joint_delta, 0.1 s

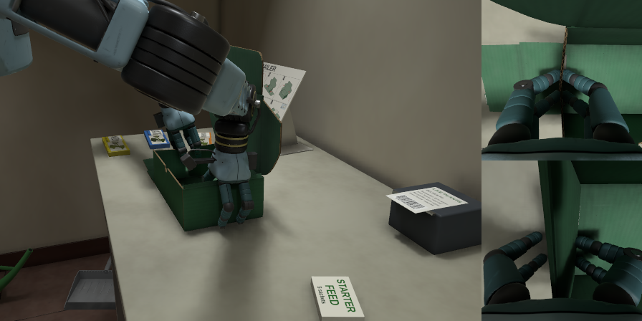R joints 63 30 -94 89 71 -73 -31, 432 -97 16, -7 4 -100, -4 100 5, 42, tips 19 -34 124, 19 23 110, -19 26 114, -19 -31 123. L joints 91 39 -127 116 -125 57 4, 425 146 58, 27 1 -96, 5 -100 0, 0, tips 19 5 130, 19 -7 130, -19 -7 129, -19 7 129. Torso joints 744. Base. Camera 193 -816 391, 33 88 -33, 94 -35 1

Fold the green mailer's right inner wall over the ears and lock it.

R506488491492490481507482t500503497i500495497m500494496r500504496 L497495500489507497493501t500476485i500537471m500514493r500486493 B500500500
